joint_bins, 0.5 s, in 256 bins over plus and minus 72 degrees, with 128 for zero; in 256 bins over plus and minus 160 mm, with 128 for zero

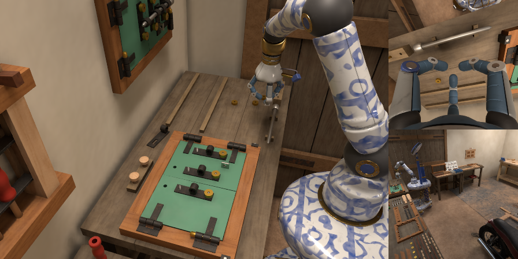R joints 11 26 -48 108 24 56 -115, 334 -321 910, 0 1 -100, 71 71 0, 24, tips 0 -20 133, 17 10 133, -17 10 133. Torso joints 464. Base. Camera 273 645 1557, 24 -73 -64, -95 -30 -1

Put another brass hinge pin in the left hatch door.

161 153 130 90 142 147 123 43 128 128 128 128 128 128 128 128 128 128 128 128 128
